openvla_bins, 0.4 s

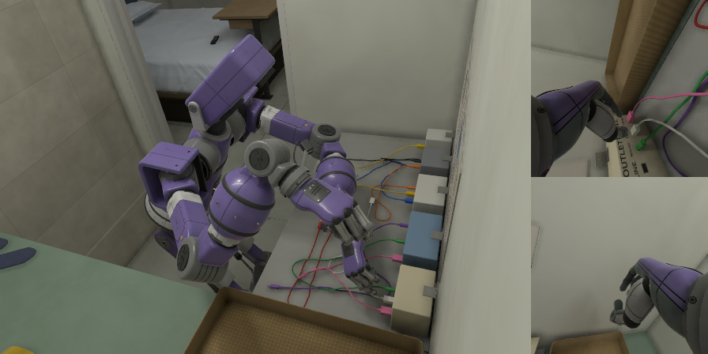R 167 112 737, 53 78 34, 48 6 -88, 10, tips 17 29 107, 18 65 108, 7 43 74, -10 41 66. L 282 279 1061, 70 69 19, 37 -57 73, 11, tips 14 -29 124, 15 -66 126, 7 -45 66, -10 -42 59. Base. Camera 1015, -15 -77 -62

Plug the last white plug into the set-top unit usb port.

128 128 128 128 128 128 27 128 128 128 128 128 128 128 128 128 128 128 128 120 123 128 128 128 128 25 128 128 128 128 128 128 127 129 130 128 129 131 128 128 128
